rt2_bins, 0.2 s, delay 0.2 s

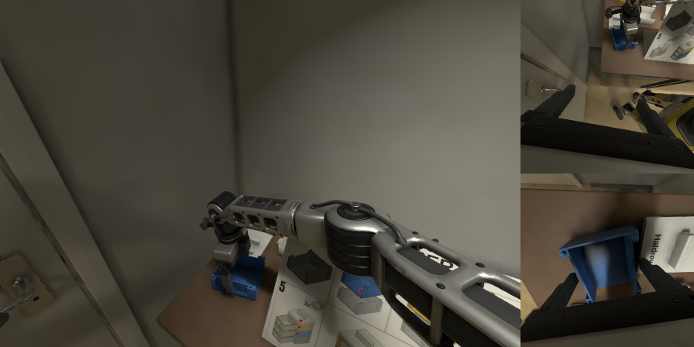R 509 22 891, -4 -11 -99, 94 -35 0, 110. L 297 294 1166, 36 -33 -87, -68 -73 0, 110. Base. Head -5 27. Camera 131 -8 1385, 88 -7 -46, -8 -100 0

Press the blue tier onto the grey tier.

0 128 128 127 128 128 128 0 128 128 128 128 128 128 0 128 128 128 128 128
